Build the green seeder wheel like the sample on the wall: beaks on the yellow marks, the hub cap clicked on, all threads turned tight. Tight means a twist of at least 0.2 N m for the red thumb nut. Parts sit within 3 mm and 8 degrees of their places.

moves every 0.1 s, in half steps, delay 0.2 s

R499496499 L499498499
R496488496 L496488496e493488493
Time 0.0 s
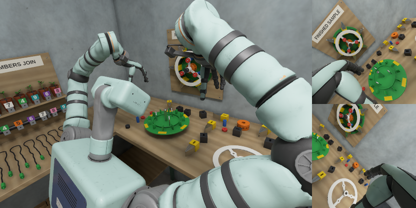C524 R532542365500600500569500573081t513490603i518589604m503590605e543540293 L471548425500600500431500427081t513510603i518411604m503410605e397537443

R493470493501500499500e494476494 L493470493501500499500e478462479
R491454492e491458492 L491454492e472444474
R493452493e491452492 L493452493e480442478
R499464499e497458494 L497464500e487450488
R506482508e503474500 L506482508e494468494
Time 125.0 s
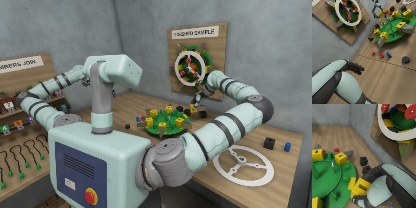C524 R533597455450584478492521598028t512518604i519559605m505560605e565562370 L409583486500600499410500456081t513510603i520410604m506411605e335557431

R454492517500470500500e471526559
R469508510501478502500e480532543
R486520504501490502500
R497516499500496500500
hold
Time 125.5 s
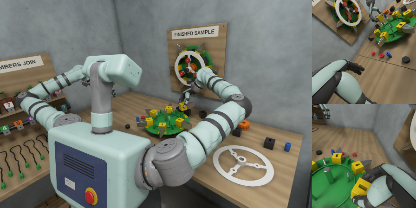C524 R522597460458584466467520592028t512518604i519559605m505560605e559566381 L409583487500600499410500456081t513510603i520410604m506411605e335557431

R498496497
hold
hold
hold
R502498496
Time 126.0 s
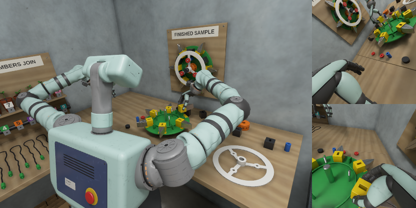C524 R521600460458584465466521592028t512518604i519559605m505560605e559568382 L409583486500600499410500456081t513510603i520410604m506411605e335557431

hold
R501496494
hold
hold
hold
hold
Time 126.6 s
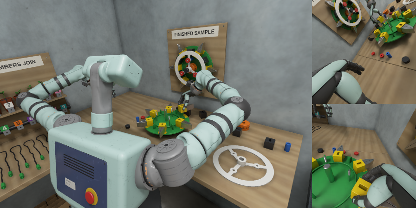C524 R521600460458584465466521592028t512518604i519559605m505560605e559568382 L409583487500600499410500457081t513510603i520410604m506411605e335557431

hold
hold
hold
Rt503530489i499482494
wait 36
R498496497503502501500
R496498498504502500500
R496502498506502498500
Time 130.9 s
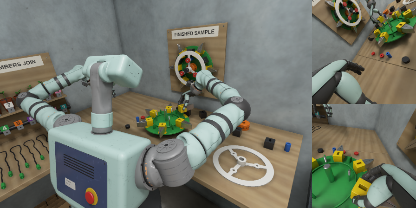C524 R521600460458584465466521592028t512518604i520559605m505560605e559568382 L409583487500600499410500456081t513510603i520410604m506411605e335557431

R495504496506504498500
R497506495
R500508496504502500500
R501508497
R501508497
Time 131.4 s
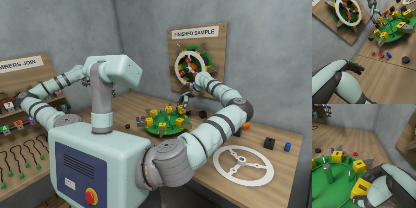C524 R520601460458586470468517593028t512518604i520559605m505560605e561569379 L409583486500600499410500456081t513510603i520410604m506411605e335557431

R501508497
R501508497
R501508497
R501508497
R500508496
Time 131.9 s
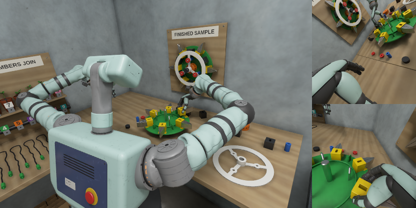C524 R520604460458586472469516594028t512518604i520559605m505560605e562571379 L409583487500600499410500457081t513510603i520410604m506411605e335557431

R500506496
R501506497
R501508497t501525492i499486496m500486495
R501506497t500510498i500495499m500495498
Rt500499500i500501500m500501500
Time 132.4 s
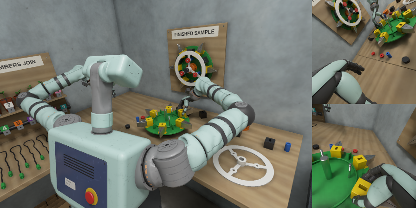C524 R520608460458586472469516594028t512518604i520559605m505560605e562573379 L409583487500600499410500457081t513510603i520410604m506411605e335557431

R501498497
Rt501499500i499502500m500502500
Rt500499500i500502500m500502500
Rt500495500i500505500m500505500
Rt500494500i500506500m500506500
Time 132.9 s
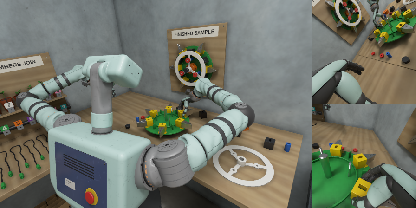C524 R520608460458586472469516594034t512515604i520561606m505562605e562573379 L409583486500600499410500456081t513510603i520410604m506411605e335557431

Rt501496500m500503500
Rt501499500i500502500
hold
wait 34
R501480497 Lt500491501i500507501m500504500
R499464498t500498500i500503500m500503500 Lt500485501i500513501m500510500
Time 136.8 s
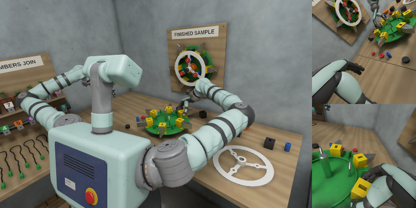C524 R520608460458586472469516594044t513511604i520567606m505567605e562573379 L409583487500600499410500456081t513510603i520410604m506411605e335557431

R499456506504496495500 Lt500484501i500514501m500512500
R500458514507494489500t500498500 Lt500493500i500512500m500512500
R499476529510490482500 Lt500494500i500505500m500510500
R499494540514484477500 Li500504500m500505500
R498504546517482475500 Lt500495500i500501500m500501500
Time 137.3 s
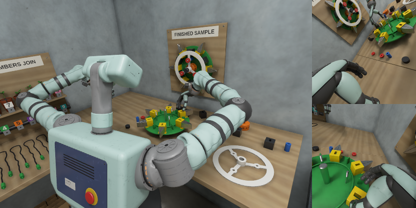C524 R520600463464589473467514593048t513509604i520570606m505570605e560569381 L409583486500600499410500456056t513495604i520428605m505425605e335557431

R498508546519484474500 Lt501487500i500506500m500504500
R500508545519484474500 Lt500500501i500501500m500502500
R500508545522482474500 Lt500503500
R498508546523482476500 Li500498500
R500508545523482476500
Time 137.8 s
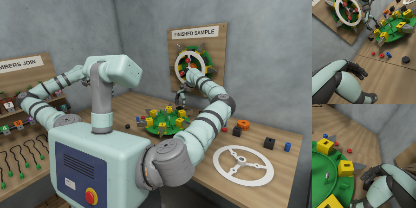C524 R521602477490598485454509588048t513509604i520570606m505570605e551568391 L409583487500600499410500456044t513487605i520432605m505430605e335557431

R500510545525482475500e469506526
R500510545526484477500
R501508542525484480500
R502512537522484482500
R500520523516490488500
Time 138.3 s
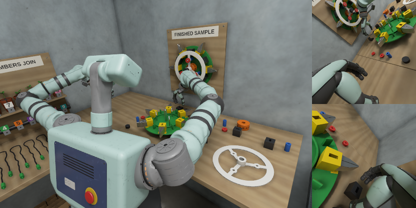C524 R521606491513599506441502581048t513509604i520570606m505570605e543570398 L409583487500600499410500456048t513491604i520430605m505430605e335557431

R499526510508496495500
R501516502503498498500
hold
hold
hold
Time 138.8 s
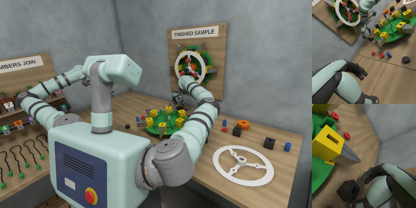C524 R522611496520597517436500576048t513509604i520570606m505570605e541575401 L409583486500600499410500457048t513491604i520430605m505430605e335557431

hold
hold
L502496496
hold
L501496494
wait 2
R501514494t500504500i500498500m500497500
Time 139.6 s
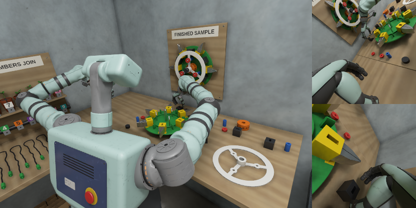C524 R522611496520597517436500577048t513509604i520570606m505570605e541575401 L409583486500600499410500457048t513491604i520430605m505430605e335557431

R502528496t500506500i500495500m500495500
R502532496m500495500
R500528496t500504500i500495500m500495500
R498516497t500504500i500495500m500495500
Rt500504500i500494500m500495500
